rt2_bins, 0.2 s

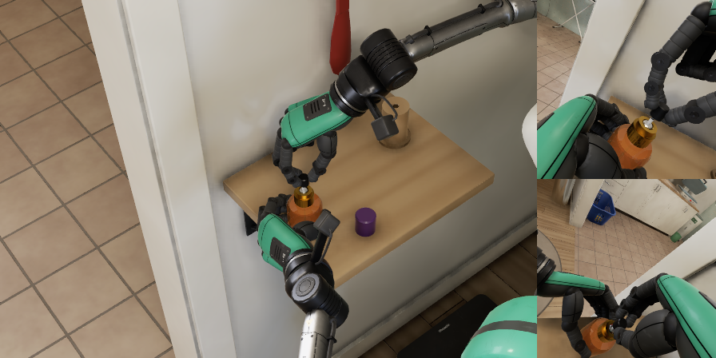R 497 -38 121, 4 5 -100, 75 66 6, 7, tips 15 37 124, 24 60 125, 6 57 125, -10 42 56, -22 42 51. L 505 -38 39, 19 -89 -41, -98 -20 -3, 44, tips 15 -13 124, 21 -71 125, 4 -73 125, -12 -73 121, -27 -82 110. Camera -20 659 1083, 43 -51 -74, -80 -59 -6

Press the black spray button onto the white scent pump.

0 129 128 126 128 128 128 255 129 130 127 128 127 127 128 127 127 128 128 128 128 128 128 128 128 128 128 128 128 177 128 128 128 128 128 128 128 128 128 128 128 128 128 128 128
